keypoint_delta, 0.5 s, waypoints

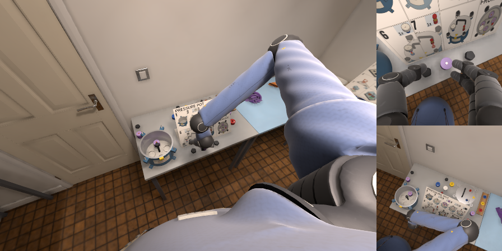R 84 786 496, 1 87 49, 100 2 -6, 58, tips 0 -41 176, 15 39 178, -15 39 178. Base. Head -19 50. Camera 905, 0 77 63, 100 0 0

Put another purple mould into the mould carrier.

R523526505498499502507499499t500500500i500500500m500500500 B500500500 E500500
